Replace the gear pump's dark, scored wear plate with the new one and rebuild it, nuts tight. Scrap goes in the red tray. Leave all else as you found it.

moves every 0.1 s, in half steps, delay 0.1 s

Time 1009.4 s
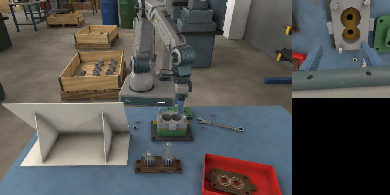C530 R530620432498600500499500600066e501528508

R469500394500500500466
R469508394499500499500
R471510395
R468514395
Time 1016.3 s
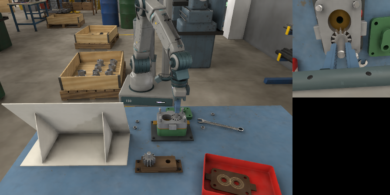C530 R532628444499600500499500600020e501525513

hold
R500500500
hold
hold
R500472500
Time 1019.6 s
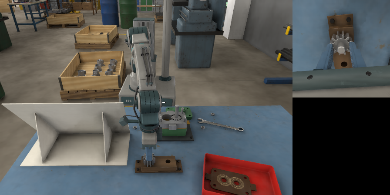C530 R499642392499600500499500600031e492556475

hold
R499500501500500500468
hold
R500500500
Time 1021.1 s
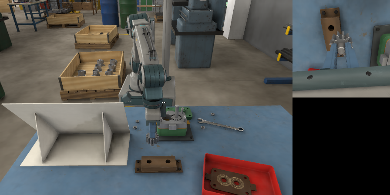C530 R505620405499600499499501600015e493540489

R539456600
R541462601
R542470605
R541480604
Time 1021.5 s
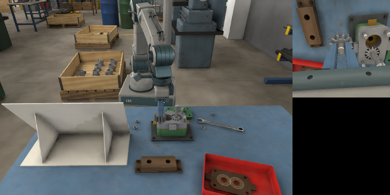C530 R513613425499600499499501600015e495528507

R539498600
R534518587
R523542561501500501500
R510558531
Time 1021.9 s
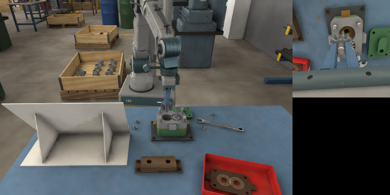C530 R521616443498600499499501600015e496522520

R505562510
R500554503
R499532501
hold
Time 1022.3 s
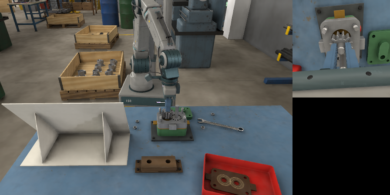C530 R521628444498600500499500600015e497524516

hold
hold
hold
R500504500499500501500
R500510500
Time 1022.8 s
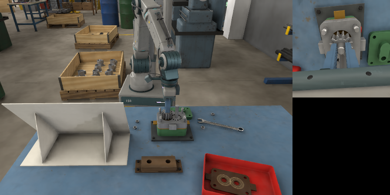C530 R521628444498600499499501600015e497524516

R500512500
R500510500
R500506500
hold
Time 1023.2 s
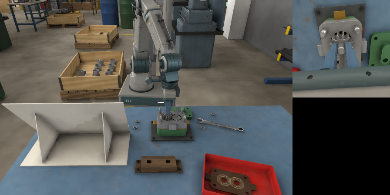C530 R521630444498600499499501600015e498525514

hold
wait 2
R499508501
R499520501
R500526500
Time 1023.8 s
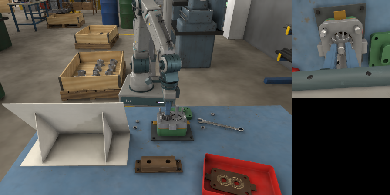C530 R521632444498600499499501600015e498525513

R499524499
R499514499
hold
hold
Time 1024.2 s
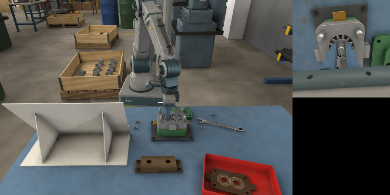C530 R521636444498600500499500600015e498526512

R497500500500500500517
hold
hold
hold
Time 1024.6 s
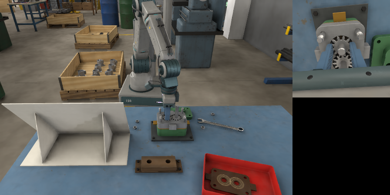C530 R521636444498600500499500600032e498526512

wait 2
R500476500
R500454500
R486446504
R466458507500500500540
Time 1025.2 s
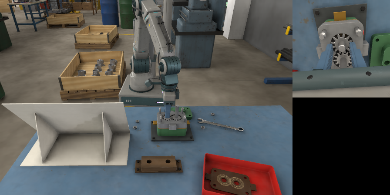C530 R520629444498600499499501600032e497524516

R437476513500500500540
R410492519500500500540
R396506522500500500540
R394516522500500500540
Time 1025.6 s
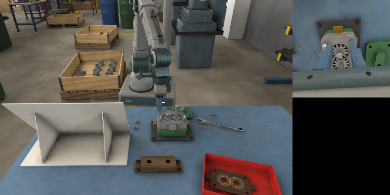C530 R506626447498600499499501600034e493521522

R395522524500500500540
R395524524500500500536
R396526522
R398528521
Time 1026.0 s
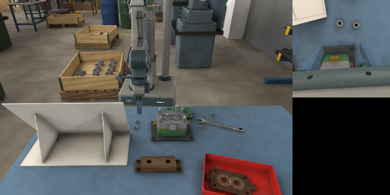C530 R482631453499600499499501600072e488521525

R398532521500502500500
R396532522
R398532524
R403532521e461510484
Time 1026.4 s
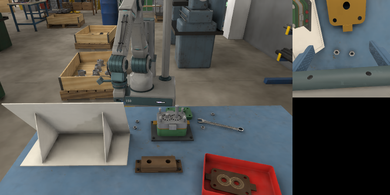C530 R460638458499600499500501600108e482522522

R420528517
R440520513
R469510507
hold
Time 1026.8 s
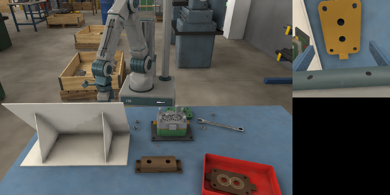C530 R448642461499600500500500600108e476524520

hold
hold
R493518499
R489538498
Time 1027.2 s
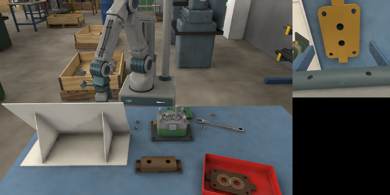C530 R448642461499600499500501600108e476524519

R489548498
R494546500
R496538502
R499528501
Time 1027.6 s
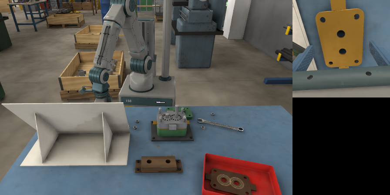C530 R446652461499600500499500600108e472527512

R500516500
hold
R500500500
R500498500500500500460
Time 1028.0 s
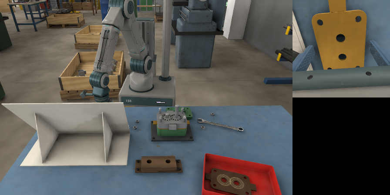C530 R445655461499600499500501600108e472528511

R500500500500500500460
R500500500500500500460
R500500500500500500490
R500500500500500500490
R500500500500500500490
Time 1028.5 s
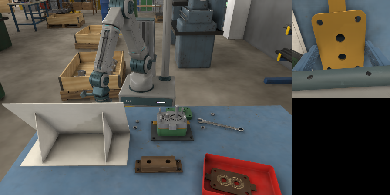C530 R445655461499600499500501600092e472528511

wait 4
R510474498
R522446496
R549426490
R574422486
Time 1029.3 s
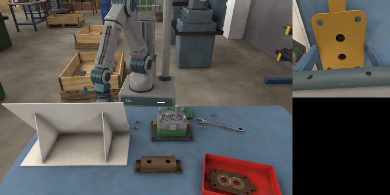C530 R450646460499600499500501600092e476525517

R592426481
R598432481
R599440479
R602444479
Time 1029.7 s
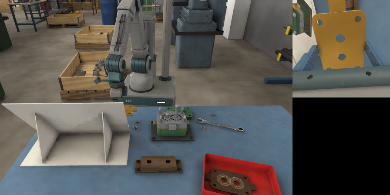C530 R473631455498600499500501600092e485521525

R604448480
R605450479
R605454479
R608458479
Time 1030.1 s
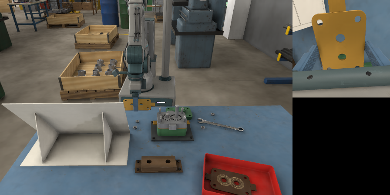C530 R495621451498600499500501600092e490520528

R609464480
R611468479
R611478479
R604490480500498500500
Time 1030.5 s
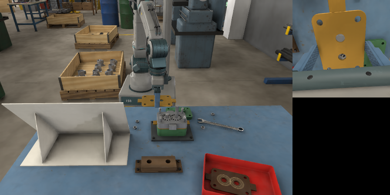C530 R515616446498600499500501600092e495521524

R576510485
R546522491
R520518496
hold
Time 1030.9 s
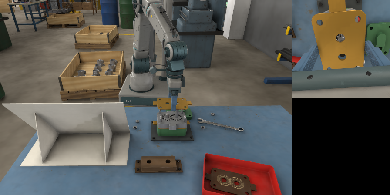C530 R527619444498600499499501600092e498523519

hold
hold
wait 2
R497496500
hold
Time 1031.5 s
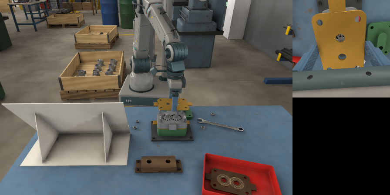C530 R526619444498600499499501600092e498523519

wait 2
R499498501
hold
R499504501
R500508500
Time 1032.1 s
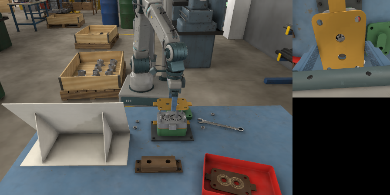C530 R526619444498600499499501600092e498523519

R500512500
R500510500
R499506501
hold
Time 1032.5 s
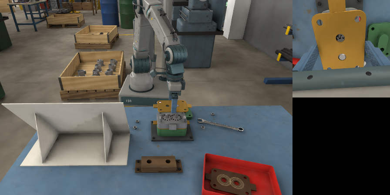C530 R526622444498600499499501600092e498523518

hold
hold
R500510500
R500526500
R497534500
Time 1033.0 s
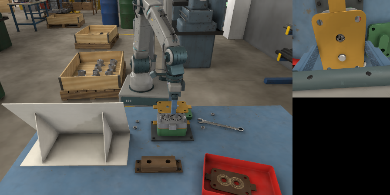C530 R526625444498600499499501600092e498524516

R497532500
R499532501
R500534500e496508480
R500544500
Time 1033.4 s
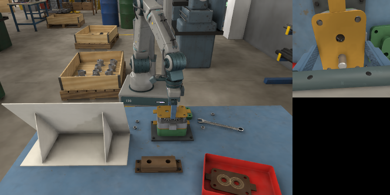C530 R526630444498600499499501600091e499525513

R499550501
R499542501
hold
hold
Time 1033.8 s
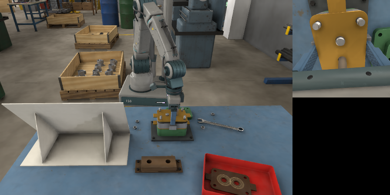C530 R526637444499600499499501600092e499527510

R497500500499500501516
hold
hold
hold
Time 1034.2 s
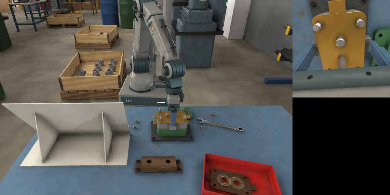C530 R526637444498600499499501600108e499527510

hold
hold
R500474500
R501448501500500500460
R501426501500500500460
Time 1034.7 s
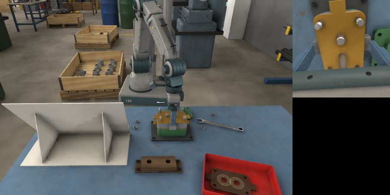C530 R526630444498600499499501600090e498525513

R503420503501500499460
R508428515501500499475
R516444533
R529466561
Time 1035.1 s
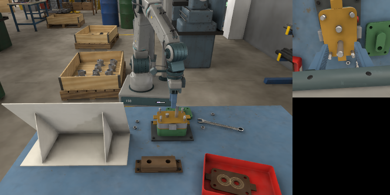C530 R528617447499600499499501600050e497522522

R540482582
R543504593
R543524590
R538548580
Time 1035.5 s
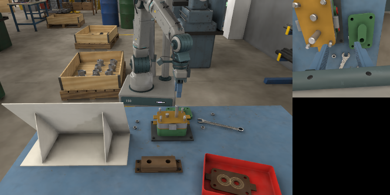C530 R538618467499600499499501600050e498519533

R533564571
R526580555
R516586539
R508578521
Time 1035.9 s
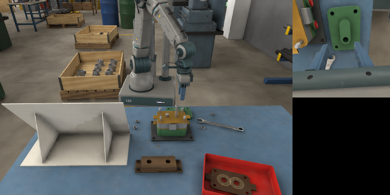C530 R542633477499600499499501600050e500520531

R503558508
R500530503
R500510500
hold
